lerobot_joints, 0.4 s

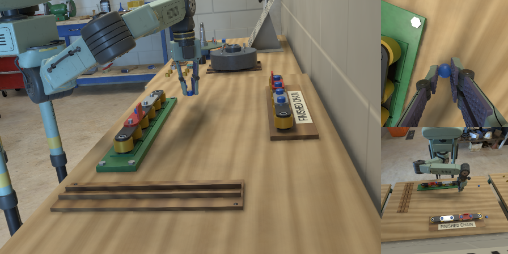R joints 37 110 -76 117 -66 93 -32, 587 182 58, 1 0 -100, 90 44 1, 19. Torso joints 581. Base. Camera 933 -1031 380, -26 90 -33, 96 25 -9
{"j1.pos": 36.6, "j2.pos": 109.9, "j3.pos": -75.5, "j4.pos": 117.3, "j5.pos": -66.0, "j6.pos": 92.8, "j7.pos": -32.2, "grip.pos": 16, "t1.pos": 581.3, "forward.pos": 0.0, "left.pos": 0.0, "turn_left.pos": 0.0}

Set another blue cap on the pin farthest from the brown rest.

{"j1.pos": 50.1, "j2.pos": 110.5, "j3.pos": -62.2, "j4.pos": 127.7, "j5.pos": -56.6, "j6.pos": 97.5, "j7.pos": -31.0, "grip.pos": 0, "t1.pos": 581.3, "forward.pos": 0.0, "left.pos": 0.0, "turn_left.pos": 0.0}
